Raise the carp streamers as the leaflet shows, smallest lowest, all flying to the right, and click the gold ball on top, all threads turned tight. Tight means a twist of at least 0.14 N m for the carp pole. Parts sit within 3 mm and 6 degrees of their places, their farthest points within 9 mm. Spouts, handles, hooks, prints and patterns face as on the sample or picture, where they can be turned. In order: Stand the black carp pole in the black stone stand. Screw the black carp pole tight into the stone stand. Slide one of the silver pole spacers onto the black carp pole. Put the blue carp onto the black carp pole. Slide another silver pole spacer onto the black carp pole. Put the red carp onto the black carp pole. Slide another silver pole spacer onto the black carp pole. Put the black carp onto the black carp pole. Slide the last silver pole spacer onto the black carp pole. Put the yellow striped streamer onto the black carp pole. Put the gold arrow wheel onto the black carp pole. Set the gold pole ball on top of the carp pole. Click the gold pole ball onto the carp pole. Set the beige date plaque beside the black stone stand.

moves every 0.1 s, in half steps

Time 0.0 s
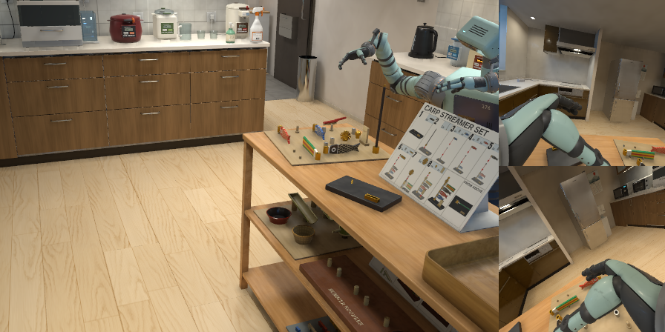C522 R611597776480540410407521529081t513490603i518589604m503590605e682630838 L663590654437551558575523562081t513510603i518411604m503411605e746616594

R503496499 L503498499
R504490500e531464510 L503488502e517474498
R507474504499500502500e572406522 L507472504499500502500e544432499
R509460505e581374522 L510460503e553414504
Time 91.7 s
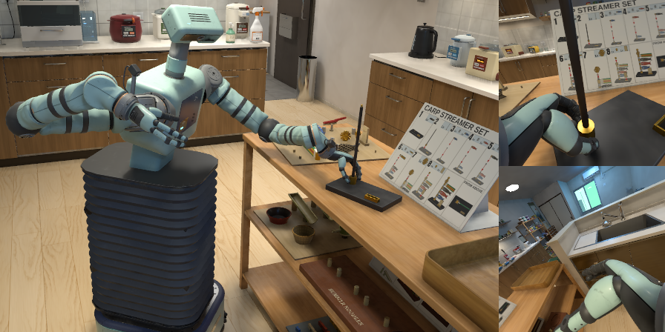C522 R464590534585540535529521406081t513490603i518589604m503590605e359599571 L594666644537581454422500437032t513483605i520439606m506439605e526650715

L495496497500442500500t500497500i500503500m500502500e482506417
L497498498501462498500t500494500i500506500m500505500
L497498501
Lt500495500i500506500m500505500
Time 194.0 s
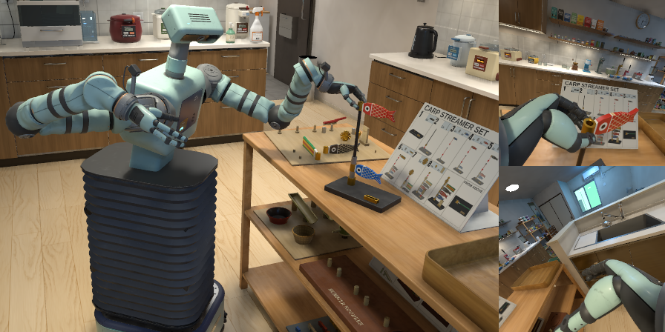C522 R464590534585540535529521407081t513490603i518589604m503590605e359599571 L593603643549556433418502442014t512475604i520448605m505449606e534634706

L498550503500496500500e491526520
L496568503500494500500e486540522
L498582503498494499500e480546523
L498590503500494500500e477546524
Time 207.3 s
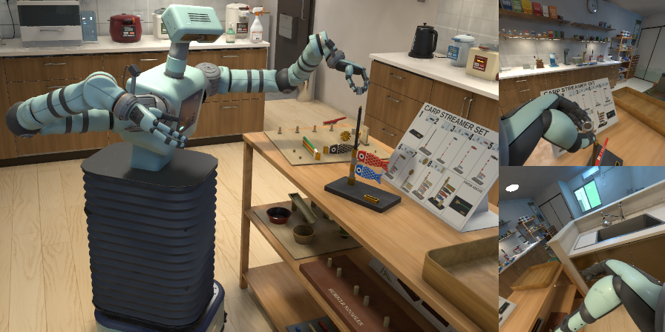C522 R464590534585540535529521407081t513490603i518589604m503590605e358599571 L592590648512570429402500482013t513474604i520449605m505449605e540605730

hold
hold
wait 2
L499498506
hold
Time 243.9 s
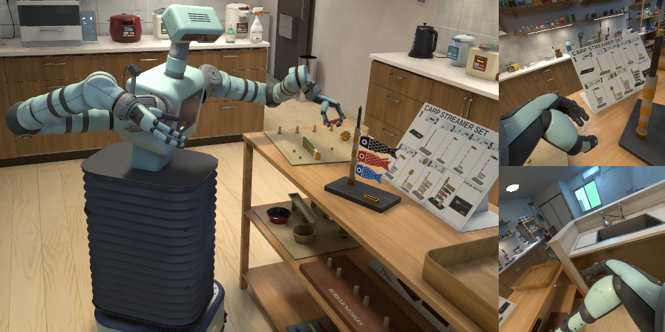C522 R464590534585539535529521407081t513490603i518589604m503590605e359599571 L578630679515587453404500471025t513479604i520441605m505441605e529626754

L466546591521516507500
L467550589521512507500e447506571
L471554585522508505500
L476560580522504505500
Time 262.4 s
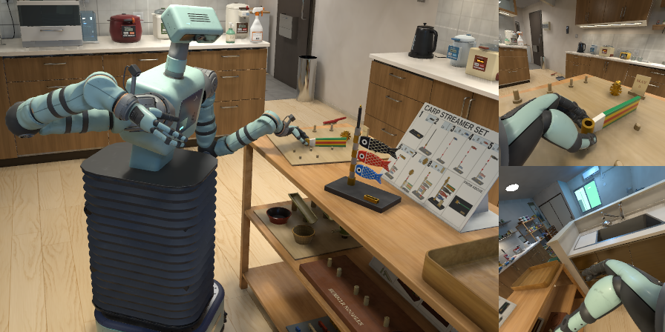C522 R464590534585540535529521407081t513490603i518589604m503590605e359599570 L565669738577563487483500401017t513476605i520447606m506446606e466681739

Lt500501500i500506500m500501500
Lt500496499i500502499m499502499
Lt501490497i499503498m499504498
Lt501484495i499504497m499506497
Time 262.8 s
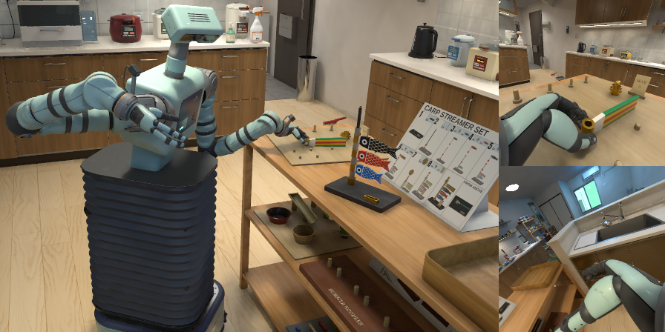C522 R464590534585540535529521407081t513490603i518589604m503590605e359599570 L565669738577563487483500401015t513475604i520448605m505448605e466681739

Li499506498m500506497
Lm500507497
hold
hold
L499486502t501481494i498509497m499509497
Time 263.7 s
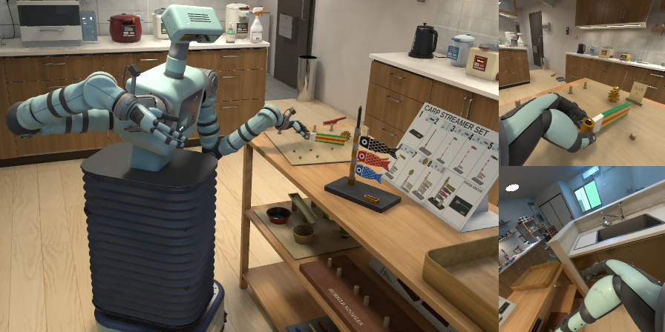C522 R464590534585540535529521407081t513490603i518589604m503590605e359599570 L565661738577563486483500402013t513474604i520449605m505448605e472681737

L497466501m500510496
L497480501
hold
hold
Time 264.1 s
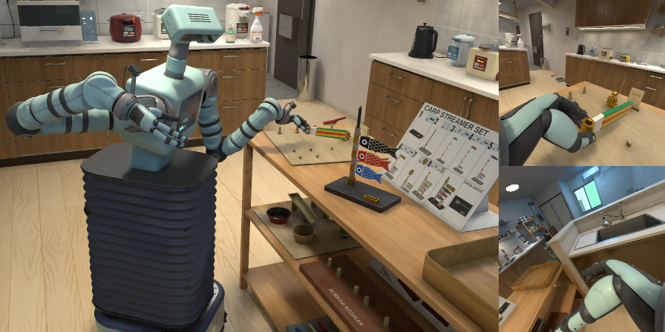C522 R464590534585540535529521407081t513490603i518589604m503590605e359599570 L565656738577563486483500401013t513474604i521449605m505448605e475681734

hold
L504488493
L510474483e530494496
L519456465499502497500e554488489
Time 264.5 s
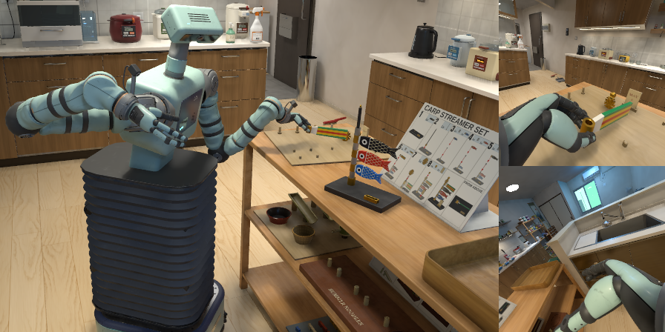C522 R464590534585540535529521406081t513490603i518589604m503590605e359599570 L566654736577563487483500401013t513474604i521449605m505448605e478680733

L528442449499504497500e573484467
L534432439499506497500e584476460
L536428435498506495500e584468455
L539428435499508493500e577466449
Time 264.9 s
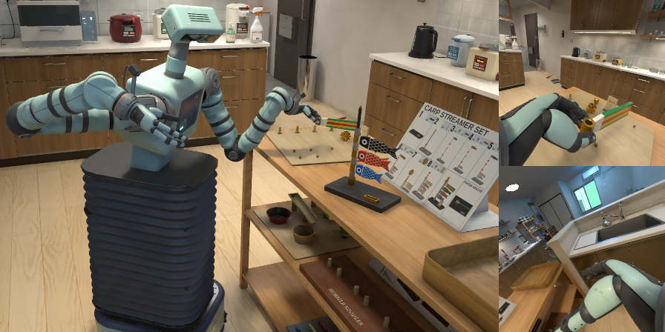C522 R464590534585540535529521406081t513490603i518589604m503590605e359599570 L574640723578561483479500402013t513474604i521449605m505448605e496675725

L541430434499512493500e569462449
L542434432498514492500e562458459
L542436432496516491500e554458468
L543440430497520489500e550458475
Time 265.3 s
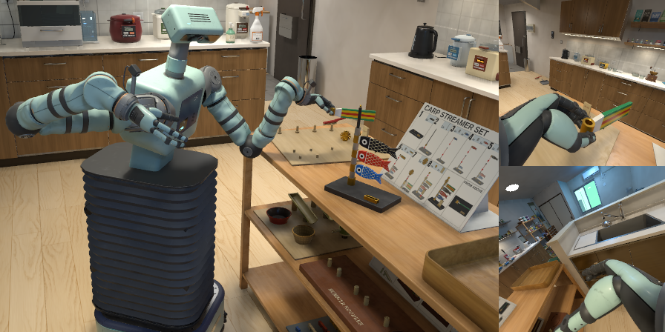C522 R464590534585540535529521406081t513490603i518589604m503590605e359599571 L584626707579557475470500405013t513474604i521449605m505448605e510666715

L546442429497522489500e545460484
L547446428495526488500
L547448428493528487500
L544452426493532487500
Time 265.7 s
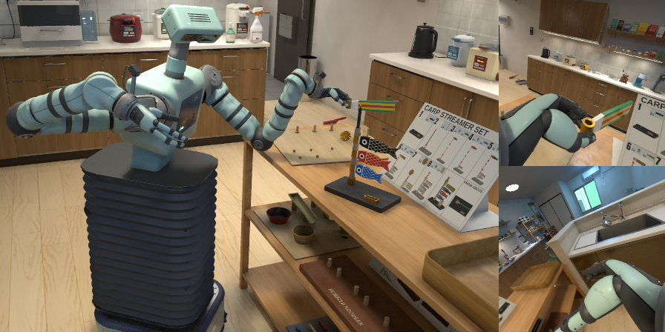C522 R464590534585540535529521407081t513490603i518589604m503590605e359599571 L595614690577550459453501412013t513474604i521449605m505448605e520657711

L539454426495536488500
L533458429494536490500
L525462429493536492500
L514462430496538495500
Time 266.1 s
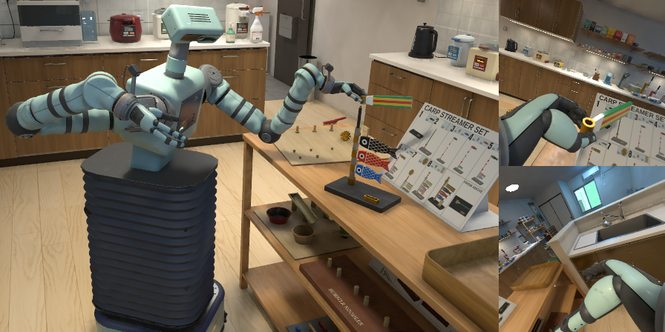C522 R464590534585540535529521407081t513490603i518589604m503590605e359599571 L602606674568544441434501425013t513474604i521449605m505448605e526648710

L501462432499538497500
L483460431503536499500e518466487
L466458433506534501500e517464477
L456460443511528504500e511466467
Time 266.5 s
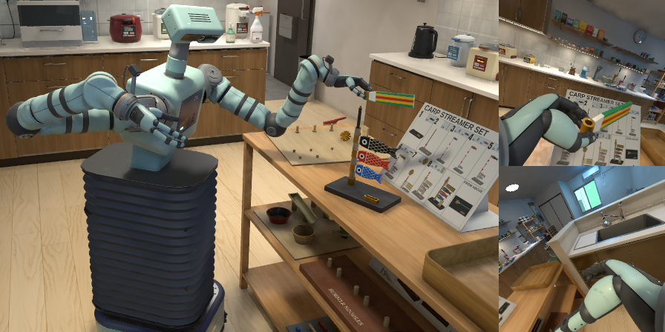C522 R464590534585540535529521406081t513490603i518589604m503590605e359599571 L600598657550544426416503445013t513474604i521449605m505448605e530641706

L453464453513522505500e507468463
L462472470509514505500e503476470
L475484484505508503500
L489490496
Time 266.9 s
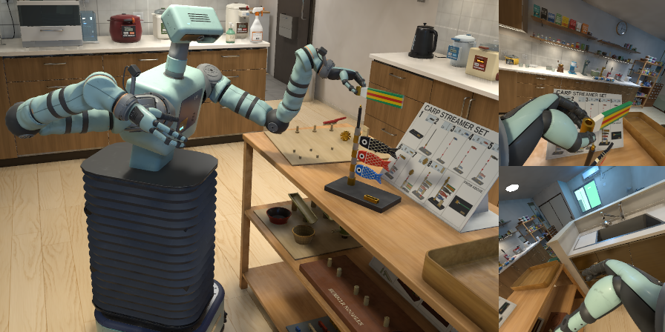C522 R464590534585539535529521407081t513490603i518589604m503590605e359599571 L591592647537552423409504458013t513474604i521449605m505448605e531635700

hold
hold
Li497512495m500509496
hold
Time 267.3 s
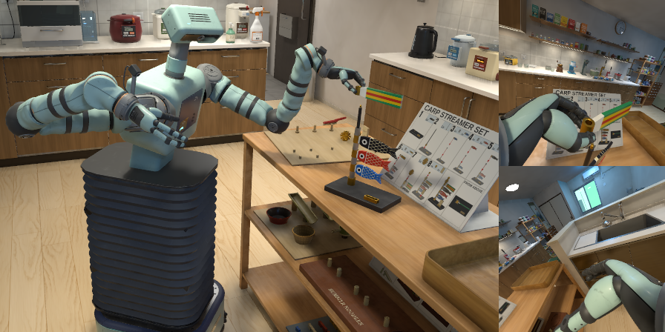C522 R464590534585540535529521407081t513490603i518589604m503590605e359599571 L591591647537553424409504458013t513474604i520449605m505448605e531635699

hold
hold
L496496503
hold
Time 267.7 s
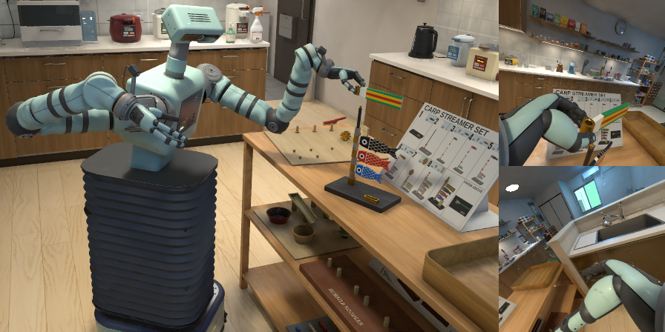C522 R464590534585540535529521407081t513490603i518589604m503590605e359599571 L590591647537553424409504458013t513474604i519449605m506448605e531635699

L498496503
hold
hold
L500504496497500501500i498511496m499508497
L505512487496500500500
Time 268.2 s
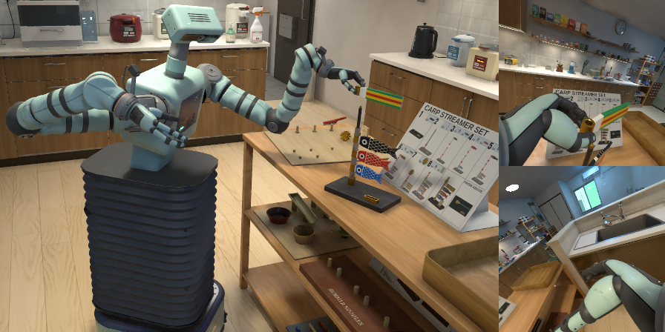C522 R464590534585540535529521407081t513490603i518589604m503590605e359599571 L591591647537552423409504458013t513474604i519449605m506448605e531635699

L508520482496500500500
L509524480493500501500
L506524490
L501522498
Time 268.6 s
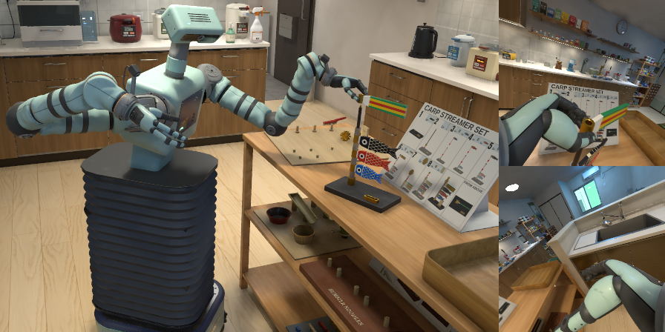C522 R464590534585540535529521407081t513490603i518589604m503590605e359599571 L593597642537550421409501458013t513474604i519449605m505448605e530639699

L498520503
L498518503
L498520503
L496524503
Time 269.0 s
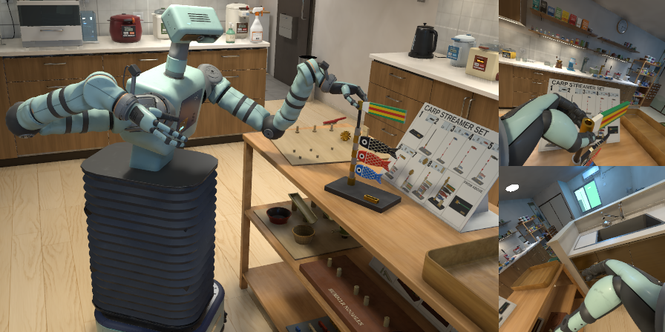C522 R464590534585540535529521407081t513490603i518589604m503590605e359599571 L593602642537549421409501458013t513474604i519449605m505448605e528642701

L496536503500496500500
L496548503500494500500t500480492i499511496e486530517
L498546503500494500500
L498536503500496500500
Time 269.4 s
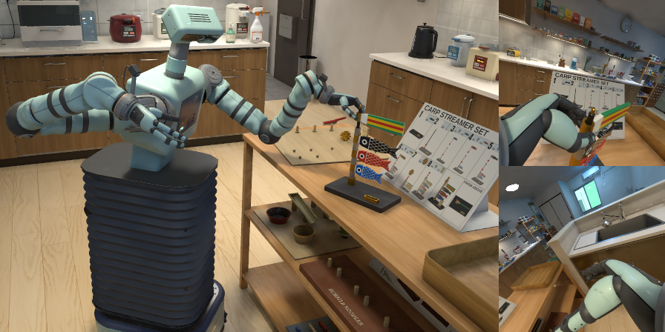C522 R464590534585540535529521407081t513490603i518589604m503590605e359599571 L593612642540550423411501455013t512474604i519449605m505448605e525648704

L496526503
L498518503
L498508503
hold
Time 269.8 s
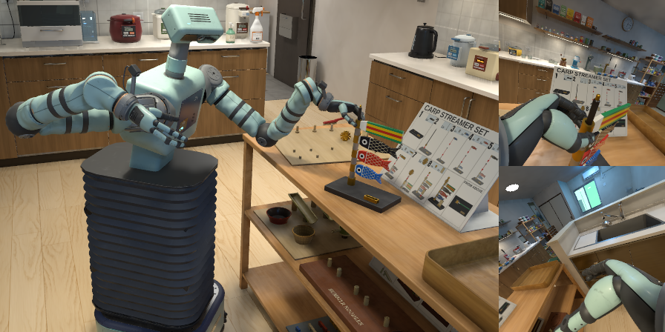C522 R464590534585540535529521407081t513490603i518589604m503590605e359599571 L593617642540550423411501454013t512474604i519449605m505448605e523651705

hold
Lt500490497i500506498m500505499
Lt500501500i500501500m500501500
Li500499500m500499500
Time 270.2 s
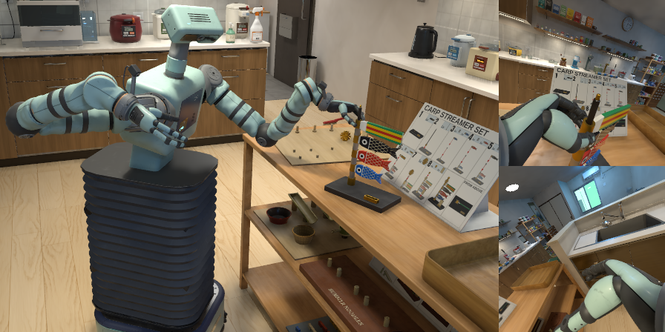C522 R464590534585540535529521407081t513490603i518589604m503590605e359599571 L593617642540550423411501454015t513475604i520448605m506447605e523651705

Lt500501500i499499500m500498500
Lt499501500i499498500m500498500
Lt500502500i499498500m500497500
Lt500504500i500495500m500496500
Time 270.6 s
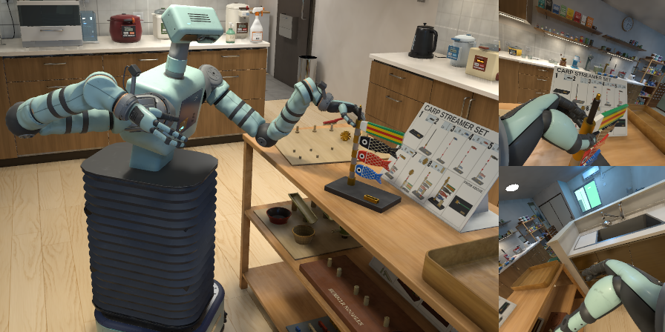C522 R464590534585540535529521407081t513490603i518589604m503590605e359599571 L593617642540550423411501454019t512477604i519445606m506444605e523651705

Lm500497500
Li501497500
hold
L496494507t500503500i501497500m500497500
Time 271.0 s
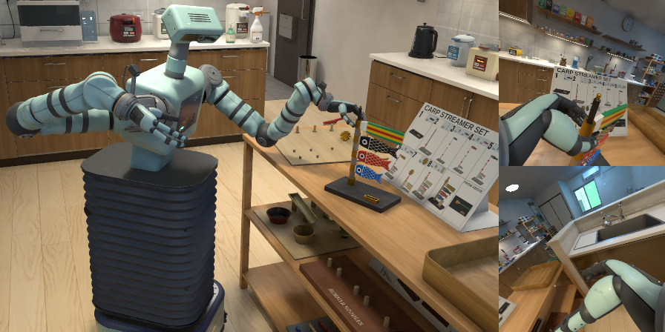C522 R464590534585540535529521407081t513490603i518589604m503590605e359599571 L593617642540550423411501454026t512480604i519441606m506442605e523651705

L492490514
L487482527
L480472539
L479470538
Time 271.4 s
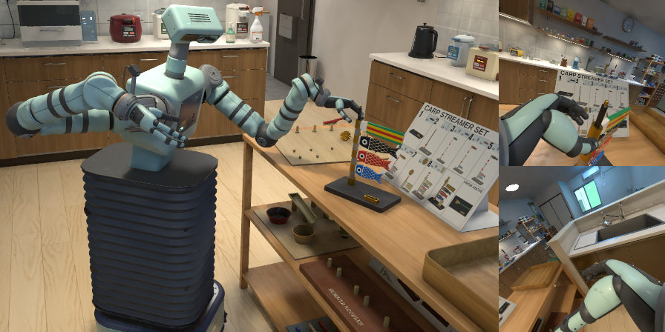C522 R464590534585540535529521407081t513490603i518589604m503590605e359599571 L590614647540550423411501454031t512482604i520438606m506439605e523652706

L483478530
L491486520
hold
hold
